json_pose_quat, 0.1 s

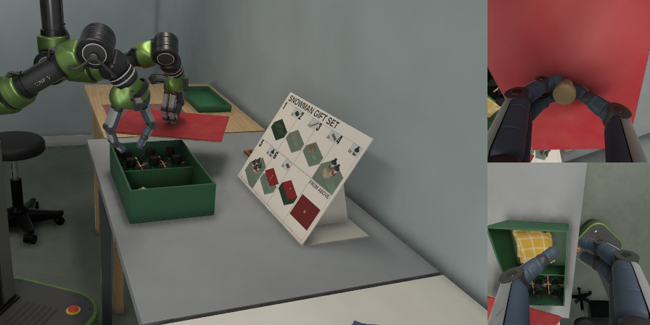R 483 -113 212, 0 0 -100, -71 -70 0, 30, tips 0 -24 146, 12 23 146, -12 23 147. L 413 331 141, 0 0 -100, 6 100 0, 11, tips 0 12 143, 12 -16 146, -12 -16 146. Base. Camera 996 -1148 636, -21 91 -37, 96 26 8
{"right": {"position": [0.483, -0.113, 0.212], "rotation": [0.001, 0.923, -0.384, 0.002], "gripper": 0.030, "thumb": [0.000, -0.024, 0.146], "index": [0.012, 0.023, 0.146], "middle": [-0.012, 0.023, 0.147]}, "left": {"position": [0.413, 0.331, 0.141], "rotation": [0.002, -0.029, -1.000, 0.002], "gripper": 0.011, "thumb": [0.000, 0.012, 0.143], "index": [0.012, -0.016, 0.146], "middle": [-0.012, -0.016, 0.146]}, "base": [0.000, 0.000, 0.000]}

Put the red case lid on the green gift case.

{"right": {"rotation": [0.000, 0.923, -0.384, 0.002], "thumb": [0.000, -0.024, 0.145], "middle": [-0.012, 0.023, 0.146]}, "left": {"position": [0.434, 0.247, 0.143], "rotation": [0.005, -0.228, -0.974, 0.012], "gripper": 0.000, "thumb": [0.000, -0.008, 0.133], "index": [0.012, 0.004, 0.137], "middle": [-0.012, 0.004, 0.138]}}
